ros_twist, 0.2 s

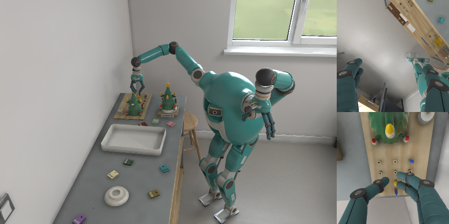R 365 -604 109, 3 -2 -100, 77 -64 4, 15, tips 0 -17 146, 12 16 147, -12 15 146. L 358 513 434, 0 0 -100, 0 -100 0, 126, tips 0 75 145, 12 -74 147, -12 -74 147. Base. Camera 1214 1164 1180, -45 -71 -55, -84 55 -3

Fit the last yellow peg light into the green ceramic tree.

right_twist: {linear: {x: -0.078, y: -0.139, z: -0.116}, angular: {x: -0.01, y: -0.04, z: 0.26}}
right_gripper: {position: 0.015}
right_thumb: {thumb_x: 0.000, thumb_y: 0.000, thumb_z: 0.000}
right_index: {index_x: 0.000, index_y: 0.000, index_z: 0.000}
right_middle: {middle_x: 0.000, middle_y: 0.000, middle_z: 0.000}
left_twist: {linear: {x: 0.000, y: 0.000, z: 0.000}, angular: {x: 0.00, y: 0.00, z: 0.00}}
left_gripper: {position: 0.126}
left_thumb: {thumb_x: 0.000, thumb_y: 0.000, thumb_z: 0.000}
left_index: {index_x: 0.000, index_y: 0.000, index_z: 0.000}
left_middle: {middle_x: 0.000, middle_y: 0.000, middle_z: 0.000}
cmd_vel: {linear: {x: 0.000, y: 0.000}, angular: {z: 0.00}}
